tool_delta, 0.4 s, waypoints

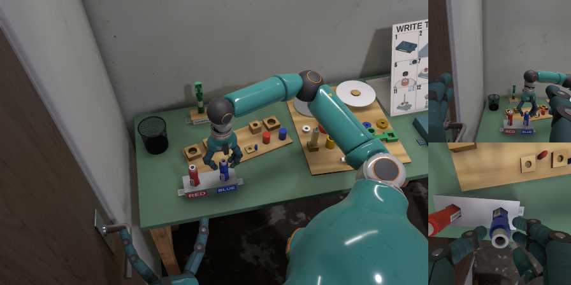R -27 947 700, 0 100 0, 95 0 30, 35, tips 0 -27 145, 12 26 147, -12 26 147. L -130 640 320, -18 -11 98, 98 3 19, 126, tips 0 75 145, 12 -74 147, -12 -74 147. Base. Camera 1068, -5 77 64, 100 6 0

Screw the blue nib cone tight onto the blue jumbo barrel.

R500501500500500500491t500505500i500495500m500495500 L500500500 B500500500
